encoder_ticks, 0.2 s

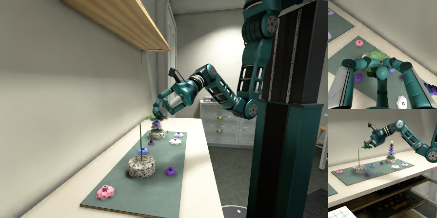R joints -8 1 130 26 -71 99, 536 77 1043, 78 -12 -61, -22 -97 -8, 17, tips 0 -18 143, 9 5 152, 19 -11 99. Torso joints 736. Camera 628 578 1149, -22 -96 -18, -97 22 -1
1955,2065,3531,2348,1241,3171,17,0,-18,143,9,5,152,19,-11,99,736

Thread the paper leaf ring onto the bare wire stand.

1948,2103,3482,2342,1253,3172,2,0,-15,142,6,3,150,19,-11,100,736
